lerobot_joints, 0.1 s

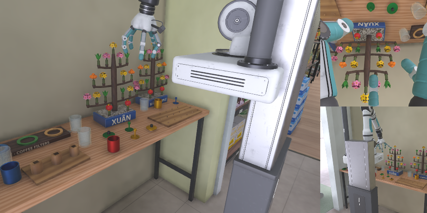R joints -12 -8 139 -8 36 -10, 435 59 409, 24 -3 -97, 86 47 20, 100, tips 0 -58 147, 110 -35 132, 34 47 146, -34 47 146, -113 -36 129. Torso joints 848. Base. Camera -183 727 500, 56 -75 -34, -79 -61 5
{"j1.pos": -12.0, "j2.pos": -7.8, "j3.pos": 139.0, "j4.pos": -8.3, "j5.pos": 35.6, "j6.pos": -9.5, "grip.pos": 63, "thumb_x.pos": 0.0, "thumb_y.pos": -57.8, "thumb_z.pos": 146.6, "index_x.pos": 109.8, "index_y.pos": -35.4, "index_z.pos": 132.0, "middle_x.pos": 34.1, "middle_y.pos": 46.8, "middle_z.pos": 146.3, "ring_x.pos": -34.0, "ring_y.pos": 46.7, "ring_z.pos": 146.3, "little_x.pos": -112.7, "little_y.pos": -36.5, "little_z.pos": 129.2, "t1.pos": 848.3, "forward.pos": 0.0, "left.pos": 0.0, "turn_left.pos": 0.0}

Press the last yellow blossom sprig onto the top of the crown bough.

{"done": true}
